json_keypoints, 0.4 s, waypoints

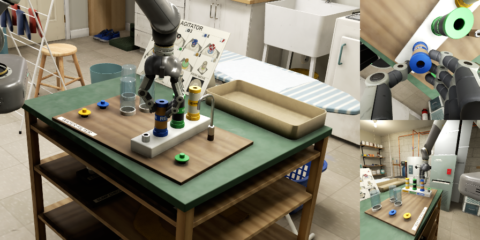R 564 59 156, 0 3 -100, 97 -25 -1, 28, tips 0 -26 176, 30 26 178, 0 25 178, -30 24 177. Base. Camera 280 -1326 754, 22 88 -41, 97 -22 5
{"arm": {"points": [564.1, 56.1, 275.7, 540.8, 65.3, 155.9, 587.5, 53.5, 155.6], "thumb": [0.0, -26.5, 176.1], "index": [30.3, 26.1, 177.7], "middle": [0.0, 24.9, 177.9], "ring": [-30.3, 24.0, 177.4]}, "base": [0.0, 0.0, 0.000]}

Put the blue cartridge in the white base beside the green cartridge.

{"arm": {"points": [563.4, 55.9, 275.6, 539.7, 65.4, 155.8, 587.9, 53.1, 155.6], "thumb": [0.0, -27.8, 176.0], "index": [30.3, 27.7, 177.8], "middle": [0.0, 26.5, 178.0], "ring": [-30.3, 25.3, 177.5]}, "base": [0.4, 0.0, 0.000]}
